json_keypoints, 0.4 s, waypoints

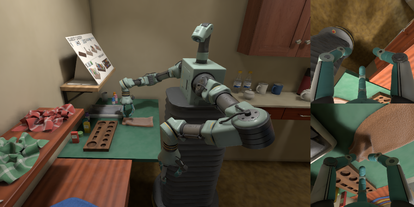R 478 -191 868, -2 17 -98, -46 87 16, 33, tips 0 -25 145, 21 12 145, -21 12 145. L 245 416 905, 0 0 -100, 50 87 0, 60, tips 0 38 146, 33 -19 146, -33 -19 146. Base. Camera 357 965 1511, -7 -90 -43, -100 7 4
{"right": {"points": [479.7, -212.3, 986.6, 490.0, -214.6, 864.1, 465.5, -168.3, 872.7], "thumb": [0.0, -25.1, 145.5], "index": [21.4, 12.3, 145.2], "middle": [-20.7, 12.0, 145.3]}, "left": {"points": [244.7, 416.5, 1024.5, 264.5, 450.9, 904.4, 224.7, 381.6, 904.6], "thumb": [0.0, 37.8, 146.5], "index": [32.8, -18.8, 146.5], "middle": [-33.1, -19.1, 146.5]}, "base": [0.0, 0.0, 0.000]}

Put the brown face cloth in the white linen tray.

{"right": {"points": [482.0, -232.3, 982.1, 495.2, -201.8, 864.8, 467.1, -171.4, 877.6], "thumb": [0.0, -19.3, 144.4], "index": [14.3, 8.2, 144.0], "middle": [-13.5, 8.4, 144.0]}, "left": {"points": [244.8, 416.7, 1024.4, 264.7, 451.1, 904.3, 225.0, 381.8, 904.5], "thumb": [0.0, 37.9, 146.4], "index": [32.8, -18.9, 146.4], "middle": [-33.2, -19.2, 146.4]}}
